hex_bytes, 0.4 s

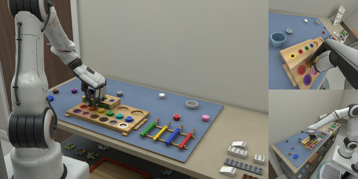R -185 615 1231, -8 100 0, 99 8 -8, 0, tips 21 53 176, 23 77 178, 9 62 105, -14 57 94, -30 55 84. Base. Camera 677, 0 41 91, 100 -1 0

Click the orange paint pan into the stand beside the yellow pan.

7EA80C8A9800800800FFF80A82F7E68117AC7F18018007CC8017FE7C77FC80C7D9800800800
